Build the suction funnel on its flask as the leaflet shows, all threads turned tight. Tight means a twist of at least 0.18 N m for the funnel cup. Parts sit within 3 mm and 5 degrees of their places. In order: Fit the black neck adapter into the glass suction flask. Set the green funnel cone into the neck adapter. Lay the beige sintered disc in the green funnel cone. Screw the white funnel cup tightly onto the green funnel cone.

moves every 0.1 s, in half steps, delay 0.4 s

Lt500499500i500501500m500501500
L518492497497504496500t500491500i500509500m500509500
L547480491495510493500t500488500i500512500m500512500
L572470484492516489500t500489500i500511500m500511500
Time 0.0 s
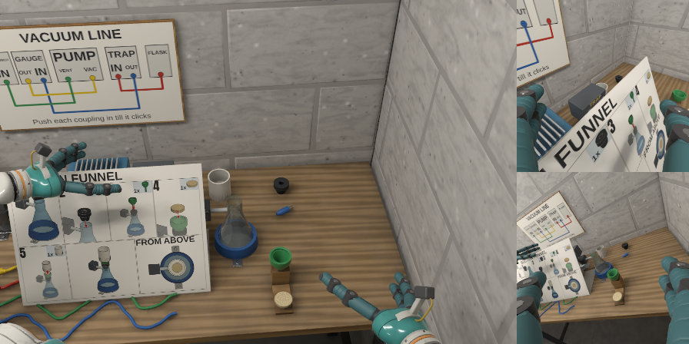C544 R542702390464523590588542524126t500425646i512574647m488574647e582749299 L413708467572532562565503424126t500575645i512426647m488426647e338748397

L585464476487520486500t500492500i500511500m500511500
L590460469485522487500t500494500i500511500m500511500
L591460464484522489500t500494500i500511500m500511500
L588460459480522490500t500494500i500511500m500511500
L585460455476520490500t500493500i500510500m500510500e535448554
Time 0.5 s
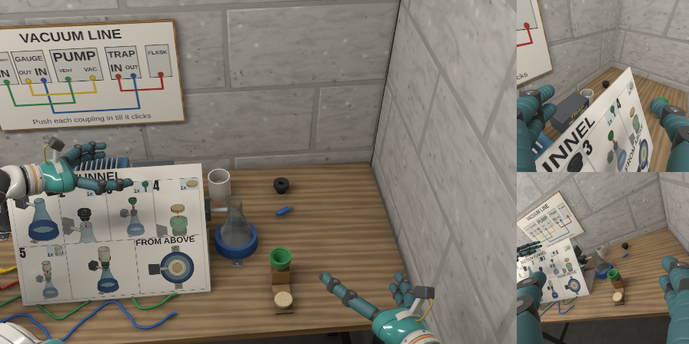C544 R542702390464524590588542524126t500425646i512574647m488574647e582749299 L424703464579530554558495419107t500562646i512439647m488439647e340744403

L584460449472518493500t500492500i500504500m500504500
L581460444469516496500t500492500i500504500m500504500
L578460438463512499500t500492500
L573460433455508500500t500496500i500507500m500507500e554430549
L568460430442498503500t500500499i500501500m500501500
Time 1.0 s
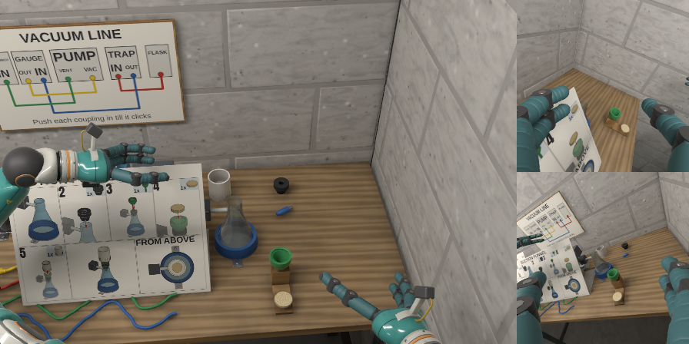C544 R542702390464524590588542524126t500425646i512574647m488574647e582749299 L449692453590530532540473412080t500553646i512455647m488455647e346731417

L560460431426488506500i500501500m500501500
L545460438418476508500t500498500i500498500m500498500
L529464450414466506500
L517468462413458504500
L508474470413454504500t500499500
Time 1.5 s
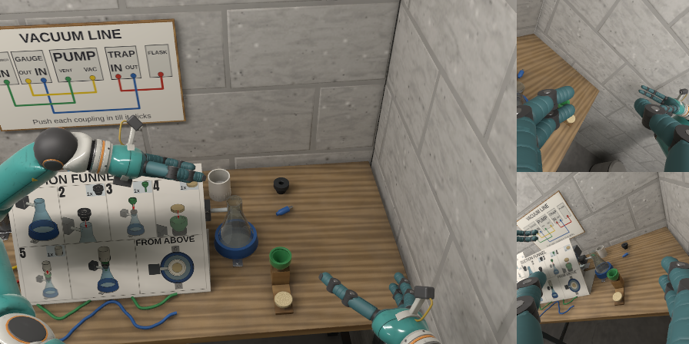C544 R542702390464524590588542524126t500425646i512574647m488574647e582749299 L469681435591540513537438431069t500545646i512459647m488459647e359711430

L505482475416452506500
L506490478418448508500
L508498478420446509500
L508506478421444511500
L512516477424440517500
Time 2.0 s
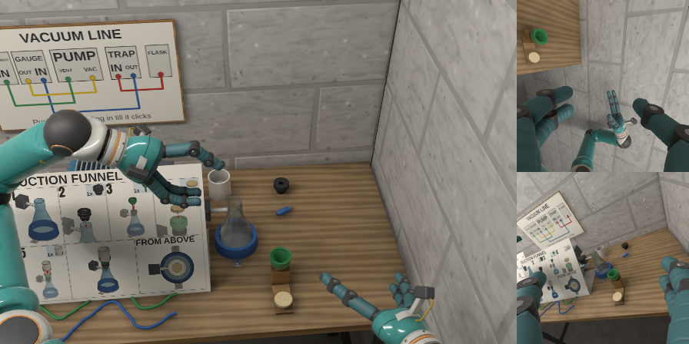C544 R542702390464524590588542524126t500425646i512574647m488574647e582749299 L475673423585552508551415512068t500543646i512458647m488458647e370693434

L514526475429436522500
L517538474436432527500
L519550474443428529500
L519560472451424534500
L520570468460422538500
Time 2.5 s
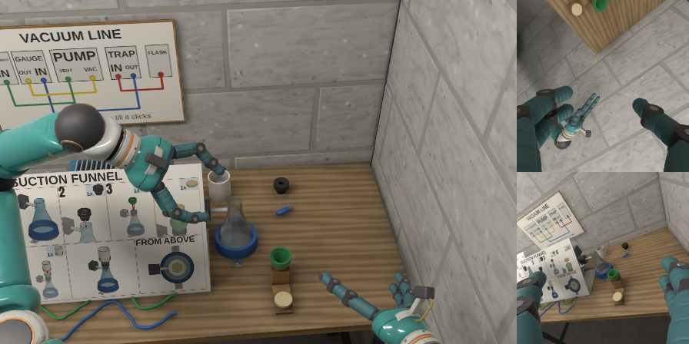C544 R542702390464524590588542524126t500425646i512574647m488574647e582749299 L477675417574567508530457585068t500543646i512458647m488458647e376681434

L519570470472430534500
L515560475485444527500
L507538484493464518500
L503514493
hold
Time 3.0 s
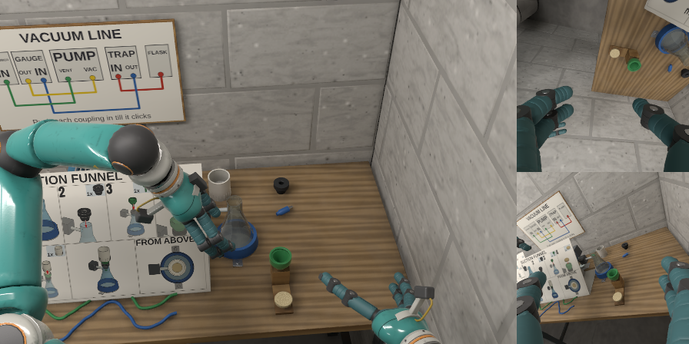C544 R542702390464524590588542524126t500425646i512574647m488574647e582749299 L481691410542589514468500595068t500543646i512458647m488458647e393669433

L500500502500500500500
hold
L500500500 B502502501
B505508504
B510516508
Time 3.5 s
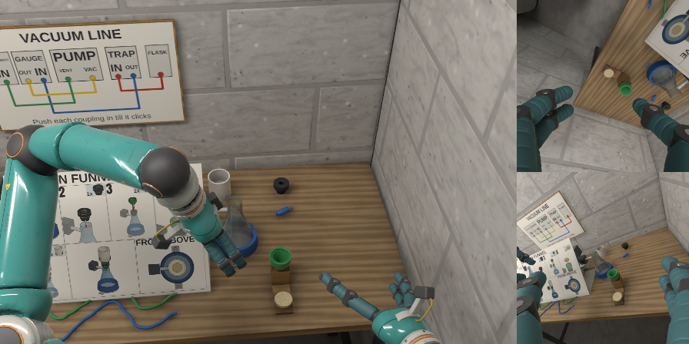C544 R542702390464524590588542524126t500425646i512574647m488574647e582749299 L483698407529594518448500586068t500543646i512458647m488458647e403665431

B516523511
B520528513
B522531515
B522532516
B521531515
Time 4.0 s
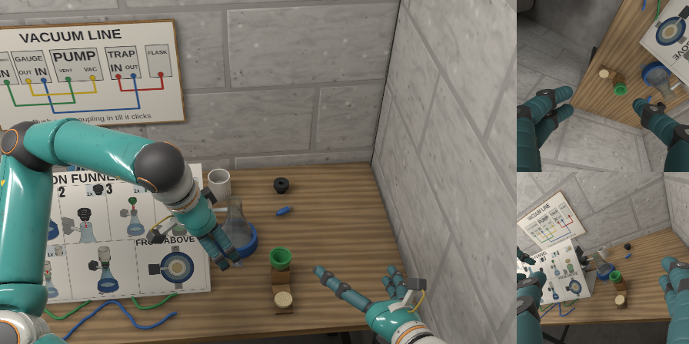C544 R540702394463523590587542525126t500425646i512574647m488574647e580750304 L480698410529594519447499585068t500543646i512458647m488458647e400665434

B519528514
B516524511
B512517508
B507509505
hold
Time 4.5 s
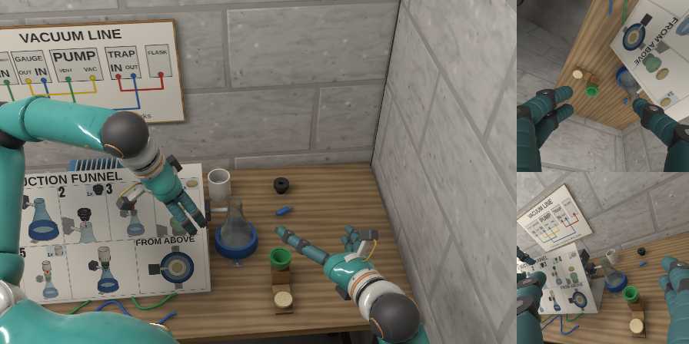C544 R525702416458524588586542530126t500425646i512574647m488574647e570750328 L464698429528594520443500582068t500543646i512458647m488458647e383665448

hold
hold
hold
hold
hold
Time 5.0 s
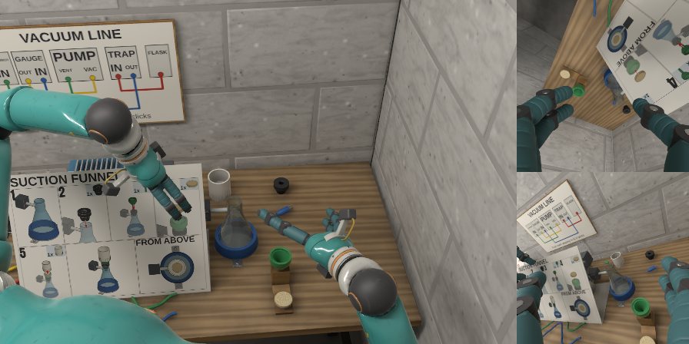C544 R517702427456524587585542532126t500425646i512574647m488574647e565749340 L456698438528594520441500580068t500543646i512458647m488458647e374665454

hold
R487502515486488523500t500503500i500497500m500497500
R475504533470476547500t500512500i500489500m500489500
R468502547458470560500i500488500m500488500
R463500554450468567500t500510499i500489499m500489499
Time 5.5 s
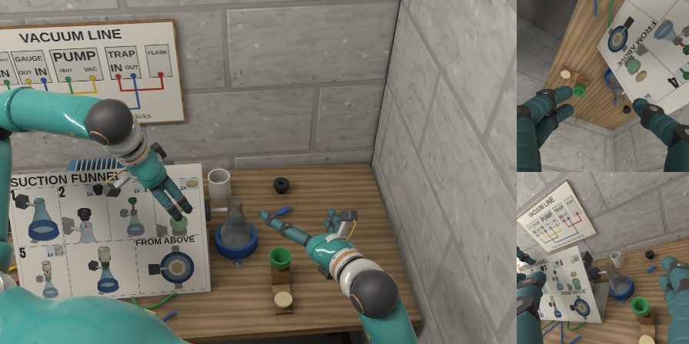C544 R517702426456524587585542532126t500425646i512574647m488574647e565749339 L456698438527594521441500580068t500543646i512458647m488458647e374665454

R461498558444468570500t500507499i500490499m500490499
R464498560440470568500t500506500i500489500m500489500e488500586
R466498566434472565500t500506500i500488500m500488500
R469500571430474561500t500506500i500487500m500487500
R471504579427478557500t500508500i500488500m500488500
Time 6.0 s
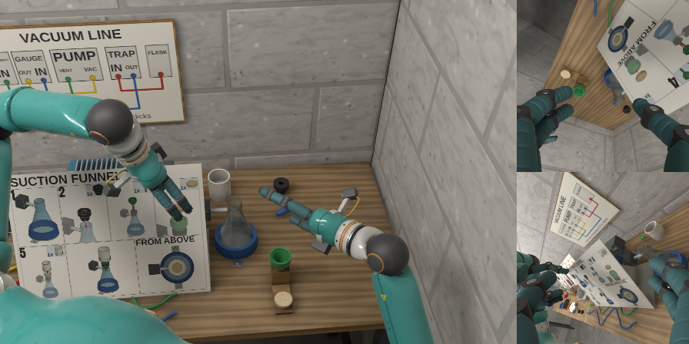C544 R508702436426521564546585525103t500439646i512559647m488559647e566747350 L456698438527594521441500580068t500543646i512458647m488458647e374665454

R472510585423482552500t500508500i500489500m500489500
R475518593418488546500t500509500i500495500m500495500
R479524598416492542500t500509500i500496500m500496500
R483532598417496536500t500509500
R485540598418502530500t500501500i500497500m500497500
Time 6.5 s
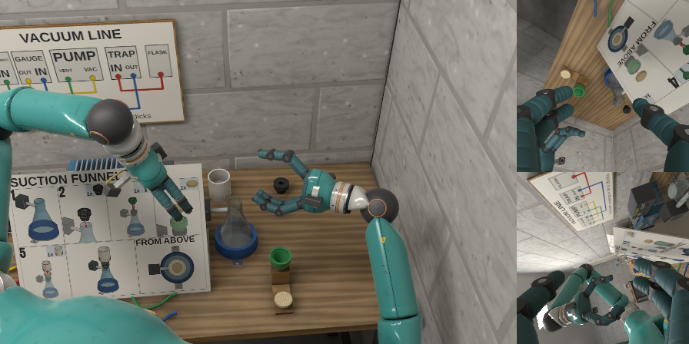C544 R499702455406503534491593466076t500449646i512541647m488541647e562746374 L456698438527594521440500580068t500543646i512458647m488458647e374665454

R491546597420508524500t500509499i500490499m500490499
R499550593423510517500t500502500i500499500m500499500
R504554588425516511500t500512498i500494499m500494499
R510558585424520507500t500501500i500504500m500504500
R520560582424526501500
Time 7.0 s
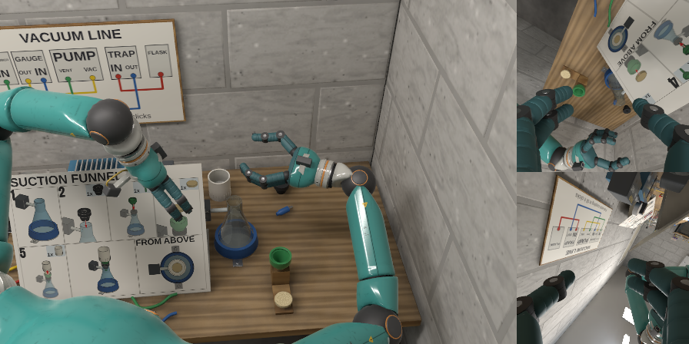C544 R493710481405495531470535411059t500459646i512535647m488535647e554741392 L456698438527594521441500580068t500543646i512458647m488458647e374665454

R528562578425532493500t500496501
R535564569426538483500
R540568558427544475500
R544570542432548460500
R543574526437548448500
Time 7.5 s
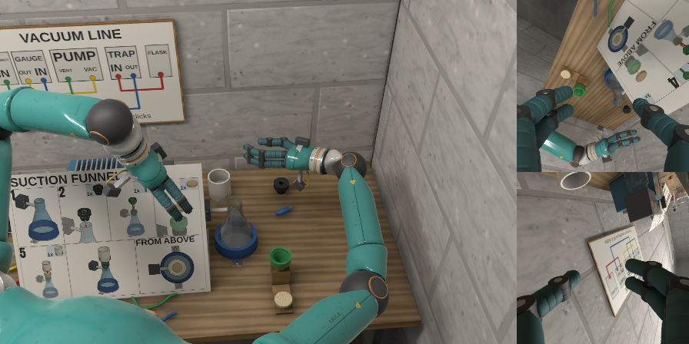C544 R495724503410513542456473414051t500465645i512533646m488533646e548731404 L456698438527594521441500580068t500543646i512458647m488458647e374665454

R537580507450544435500e465440532
R530584495461536425500
R519568490475524432500
R507544491489512447500
R503526494495504470500
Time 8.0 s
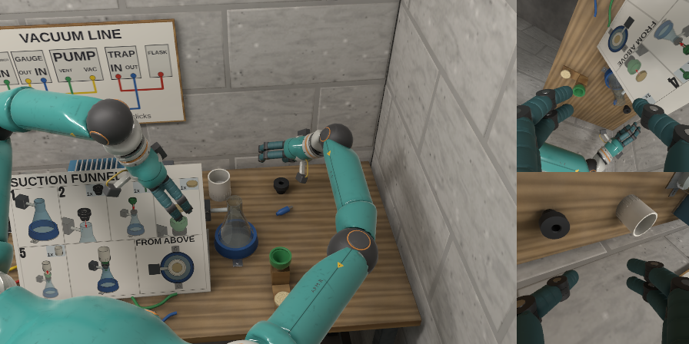C544 R507747517450572547413457474055t500463645i512535646m488535646e541711414 L456698437527594521441500580068t500543646i512458647m488458647e374665454

hold
R500500500500500498500
R498500500
hold
R498504500
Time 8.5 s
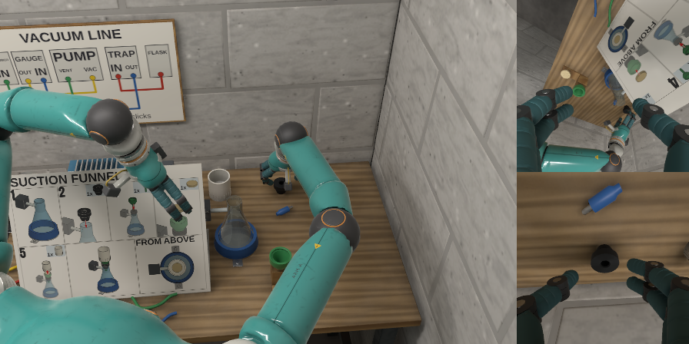C544 R513761515497592540400500492055t500463645i512535646m488535646e533704419 L456698437527594521441500580068t500543646i512458647m488458647e374665454

R495522507
R493540513
R494546517
R498540516
R499524510
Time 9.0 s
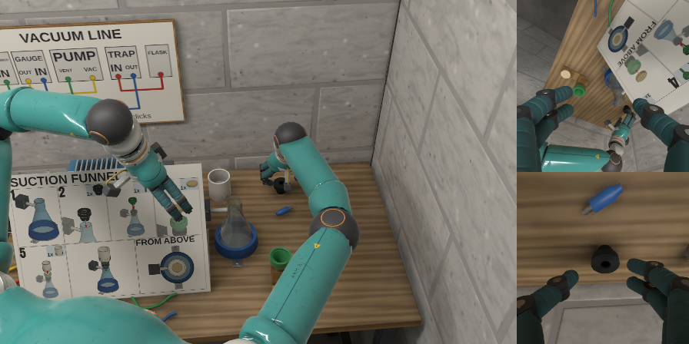C544 R512761515497592540400500492055t500463645i512535646m488535646e533704419 L456698437527594521441500580068t500543646i512458647m488458647e374665454

hold
hold
hold
Rt500504500i500496500m500496500
Rt500505500
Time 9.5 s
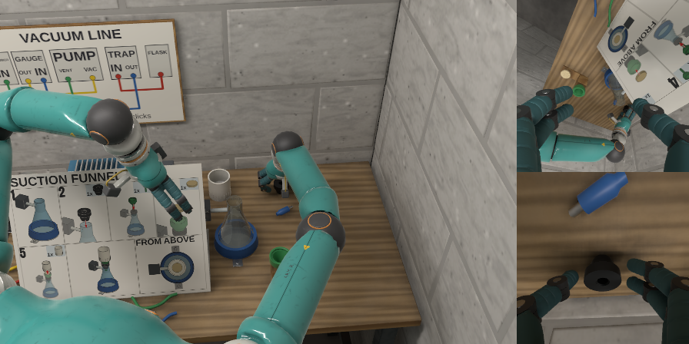C544 R511771519497592540400500492055t500463645i512535646m488535646e527710422 L456698438527594521441500580068t500543646i512458647m488458647e374665454

Rt500505500i500495500m500495500
Rt500505500i500496500m500496500
Rt500505500i500496500m500496500
Rt500505500i500496500m500496500
Rt500505500i500496500m500496500
Rt500505500i500496500m500496500
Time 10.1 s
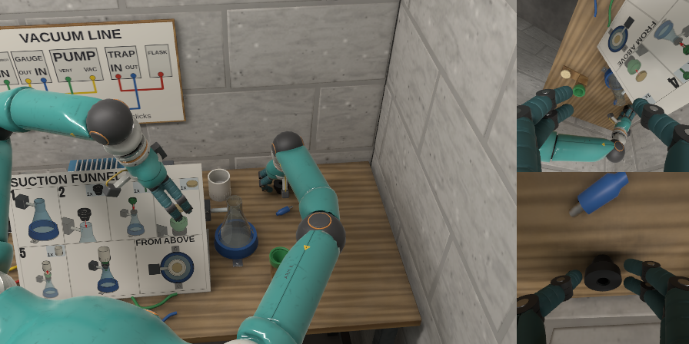C544 R511771519497592540400500492046t500468646i512531646m488531646e527710422 L456698437527594521441500580068t500543646i512458647m488458647e374665454

Rt500499500i500496500m500501500
Ri500496500
Rt500506499i500498500m500497500
Rt500514496i500495498m500491498
R500496500
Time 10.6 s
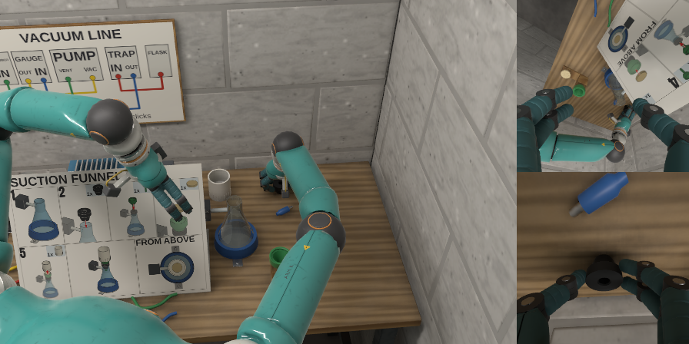C544 R511771519497592540400500492036t500474646i512526646m488528647e527710422 L456698437527594521441500580068t500543646i512458647m488458647e374665454

R500470500500498500500t500512496i500492498m500491498
R498438500i500491498m500489498
R495410494500496500500t500512496m500489497
R491400487498492500500
R486398479498488500500t500513496i500491498m500489497
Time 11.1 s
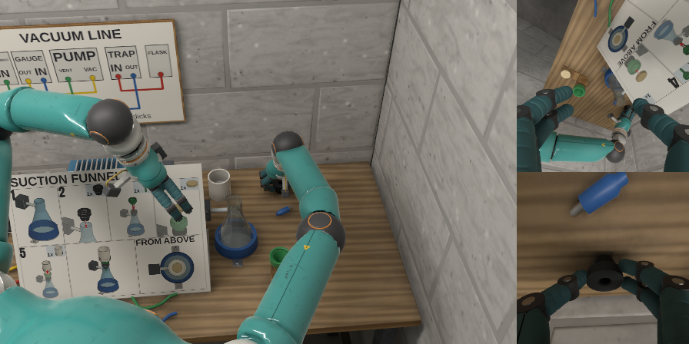C544 R511770519497592539400500492034t500475645i512525646m488528647e527710422 L456698438527594521441500580068t500543646i512458647m488458647e374665454

R479402470498482500500
R474410456498476500500t500514496i500490497m500488497
R466418443498472500500
R459434434498468500500t500515495i500489497m500487497
R453448426500464500500t500517494i500488496m500486496
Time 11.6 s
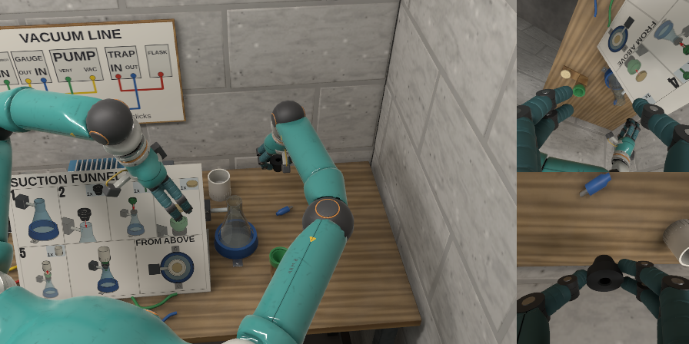C544 R509748516494592539401500486033t500475645i512525646m488527646e530698420 L456698437527594521441500580068t500543646i512458647m488458647e374665454

R448466419500464502500
R445478413500468502500
R443494411500472502500i500488497
R446504415500478502500
R455512430500486502500
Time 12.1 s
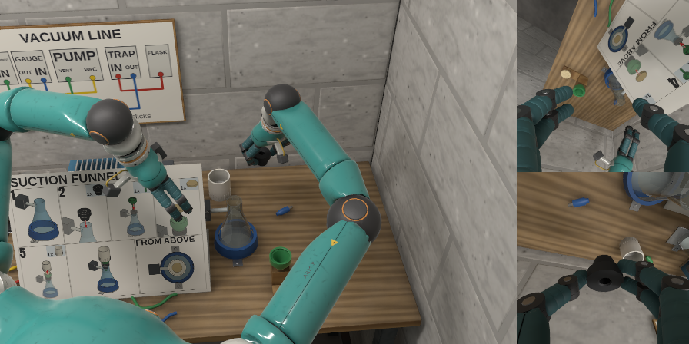C544 R498726498483592535410500456033t500476645i512524646m488527646e539688412 L456698438527594521441500580068t500543646i512458647m488458647e374665454

R467512451e513494485
R481508474498498500500
R495502492498498500500
R500502500
hold
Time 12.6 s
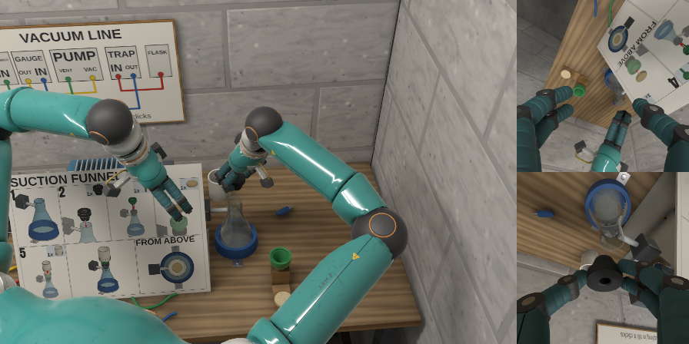C544 R485726476476592532421500439033t500476645i512524646m488527646e549686403 L456698437527594521441500580068t500543646i512458647m488458647e374665454

R500502500
R504520500498500502500
R506542501
R506548501498500500500
R502540500
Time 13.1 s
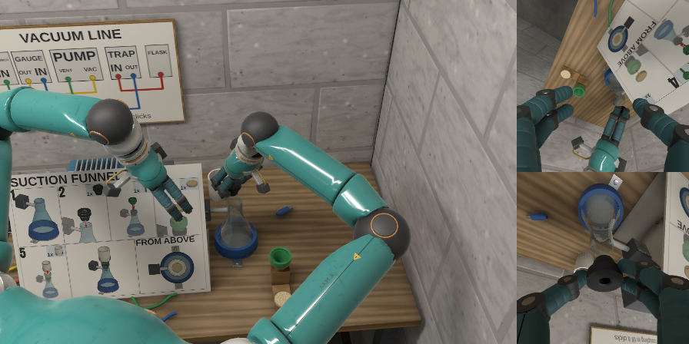C544 R483727474476592531421500439033t500476645i512524646m488527646e550686402 L456698438527594521441500580068t500543646i512458647m488458647e374665454

R500530500
R500520498
R500512500
hold
hold
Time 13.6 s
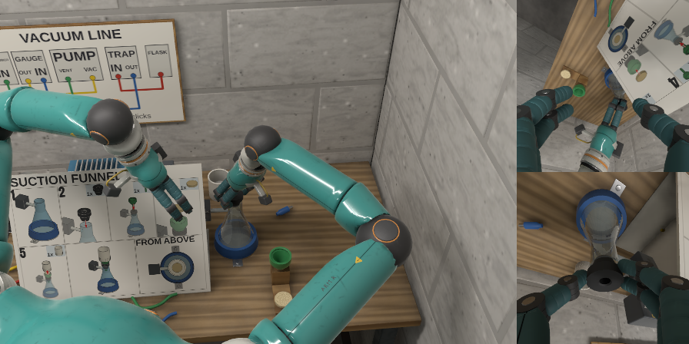C544 R484737474475592530421498438033t500476645i512524646m488527646e551690403 L456698438527594521441500580068t500543646i512458647m488458647e374665454

hold
R500502500500502500500t500508498i500494499m500493499
Rt500499500i500499500m500499500
R500502500500502500500t500498500i500501500m500501500
R500502500500504500500t500498500i500503500m500503500
Rt500497500i500504500m500504500
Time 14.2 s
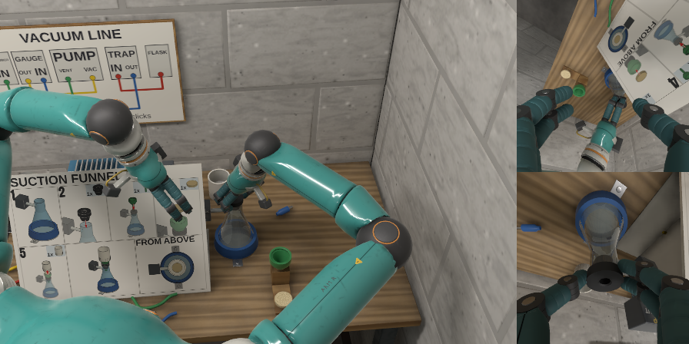C544 R484738474475592530421498439033t500476645i512524646m488527646e551691403 L456698437527594521441500580068t500543646i512458647m488458647e374665454

R500496498500502500500t500491500i500508500m500508500
R507474491500498500500t500488500i500511500m500510500
R516454480t500490500m500507500
R534458457498506498500i500506500
R548476435498516498500
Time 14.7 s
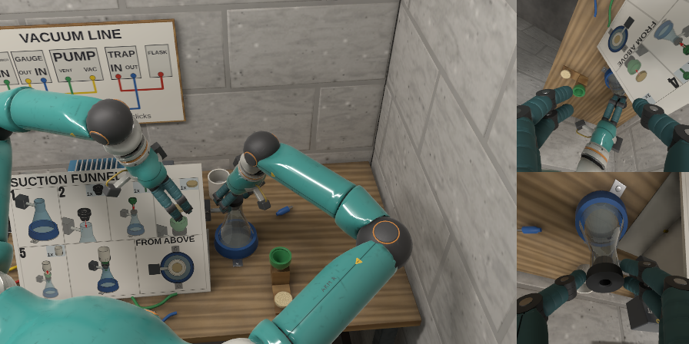C544 R484739474476592531419498441041t500472645i512528646m488531647e551691402 L456698438527594521441500580068t500543646i512458647m488458647e374665454

R555494426498522498500
R557508424498526498500
R555520426498528498500e539490420
R554532431498528498500
R550544437498526498500
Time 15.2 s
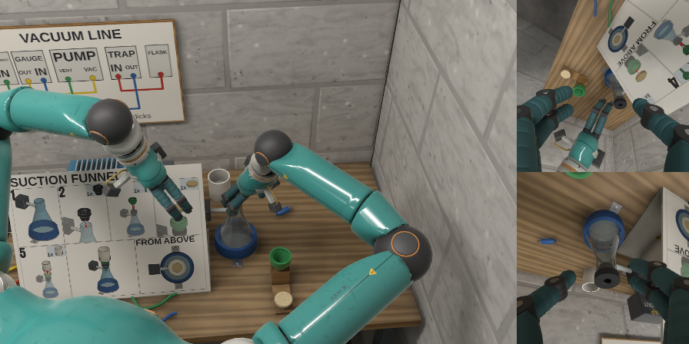C544 R491731465478592531417499445061t500460645i512538646m488539647e557687394 L456698438527594521441500580068t500543646i512458647m488458647e374665454

R545554447498524500500
R529552469498516500500
R513544491500508500500
R504526502500504500500
hold
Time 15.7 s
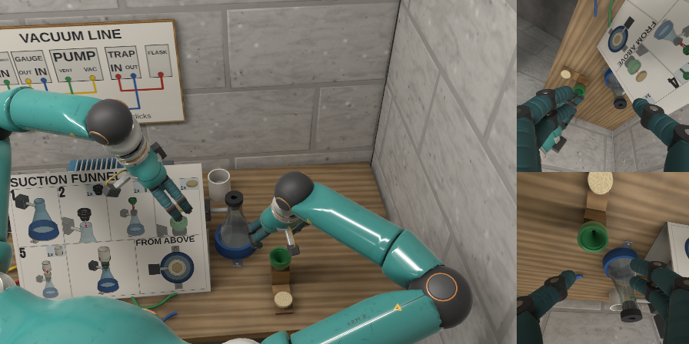C544 R508739444489593535405500470061t500460645i512538646m488539647e567686373 L456698437527594521441500580068t500543646i512458647m488458647e374665454

hold
hold
R499522508500500498500
R499542514
R498548516
R498540516
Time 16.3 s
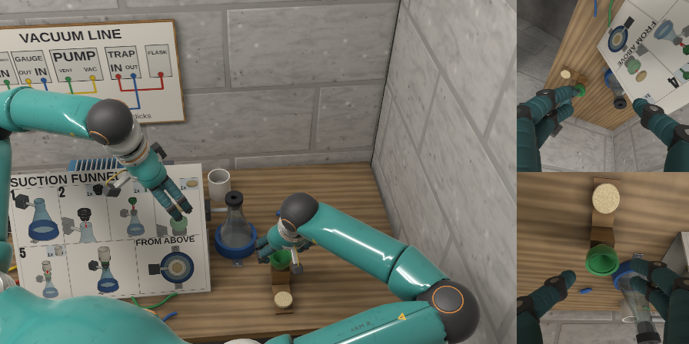C544 R511746442491593536403500476061t500460645i512538646m488539647e569689368 L456698437527594521441500580068t500543646i512458647m488458647e374664454

R497524510
R498508502
R500500500
hold
Rt500504500i500496500m500496500
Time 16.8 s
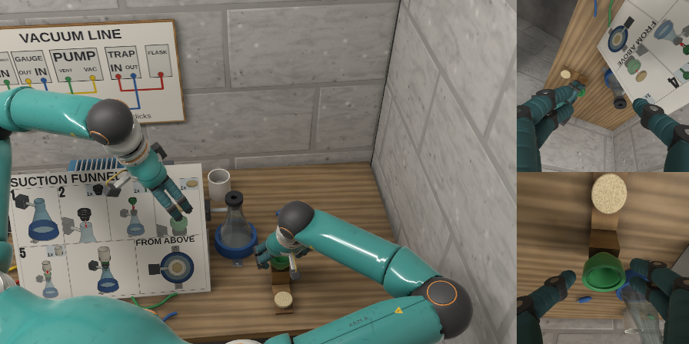C544 R510756446491593536403500476061t500460645i512538646m488539647e569693373 L456698438527594521441500580068t500543646i512458647m488458647e374665454

Rt500505500i500495500m500495500
Rt500505500i500495500m500495500
Rt500505500i500495500m500495500
Rt500505500i500495500m500495500
Rt500505500i500495500m500495500
Rt500505500i500495500m500495500
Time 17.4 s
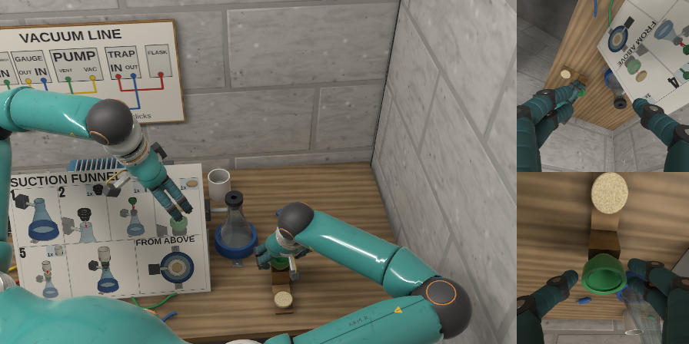C544 R510756446491593536403500476054t500464645i512535646m488535647e569693373 L456698438527594521441500580068t500543646i512458647m488458647e374664454

Rt500499500i500495500m500499500
Rt500506498i500496499m500495499
Rt500514496i500492498m500490497
R500496500t500520495i500488497m500486497
R500474500t500518495m500487497e496482498
R500446500t500518495i500487497m500486497
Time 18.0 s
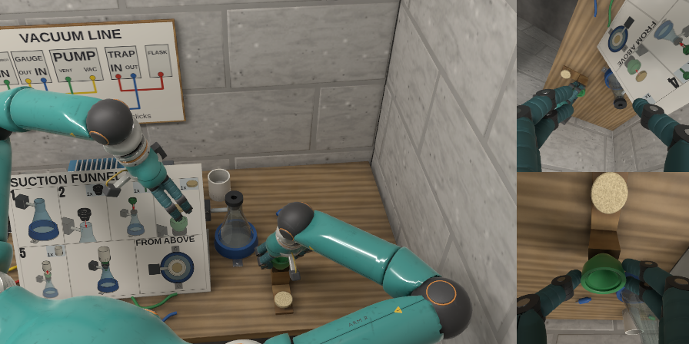C544 R510756446491593536403500476045t500468646i512529647m488531647e569693373 L456698438527594521441500580068t500543646i512458647m488458647e374665454

R500432500
R500426500
R496418504500496500500
R493408509500494500500
R483404516498488500500
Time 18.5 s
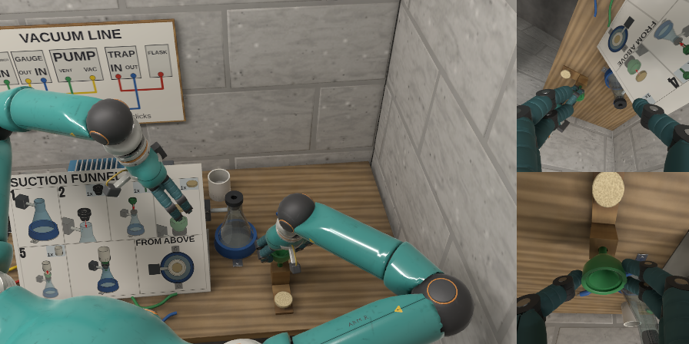C544 R510751446491593536403500476042t500470645i512529646m488530647e568690372 L456698438527594521441500580068t500543646i512458647m488458647e374664454

R474406527498480500500e477468534
R466420539498472498500
R458434546500468498500
R451450555500466500500
R447470559500464500500
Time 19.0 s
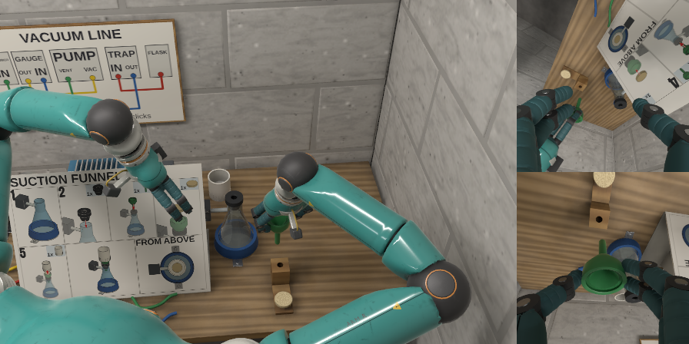C544 R508727448490593535404500471042t500470645i512529646m488530647e566683374 L456698437527594521441500580068t500543646i512458647m488458647e374664454

R440488566502468502500
R438500570504472502500
R447508559502482500500
R462512542502492500500
R480508520
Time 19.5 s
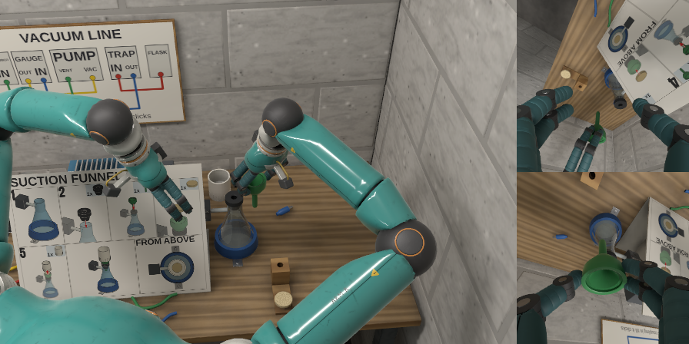C544 R494711462479594528419500441042t500470645i512529646m488530647e556679390 L456698437527594521441500580068t500543646i512458647m488458647e375665454

hold
hold
hold
R502522502
R504544504498500502500
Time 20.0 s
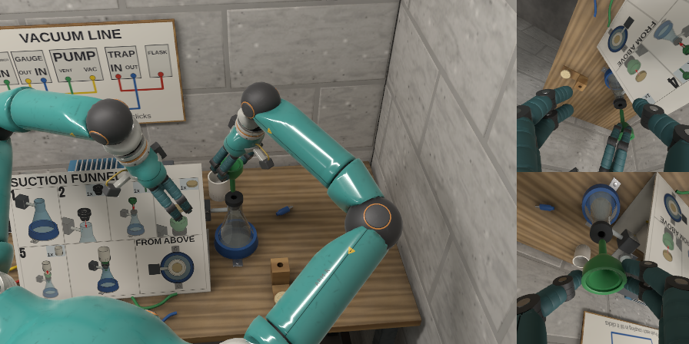C544 R484713474475593527427500432042t500470645i512529646m488530647e546680404 L456698438527594521441500580068t500543646i512458647m488458647e375665454

R504556502
R502554500
R500546500
R500538500
R500530500e504506498
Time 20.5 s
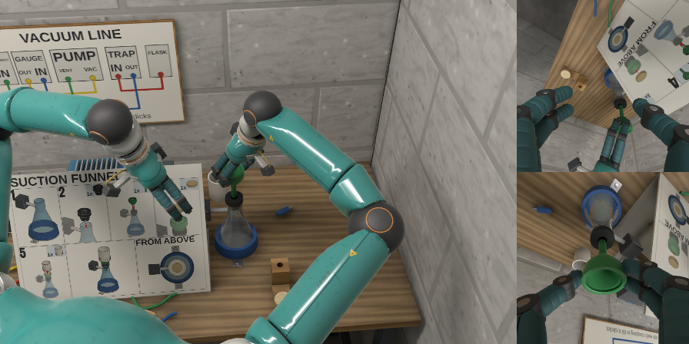C544 R484717474475593527427500432042t500470645i512529646m488530647e547683404 L456698437527594521441500580068t500543646i512458647m488458647e374665454

R500522500
hold
hold
hold
Rt500513497i500490498m500489498
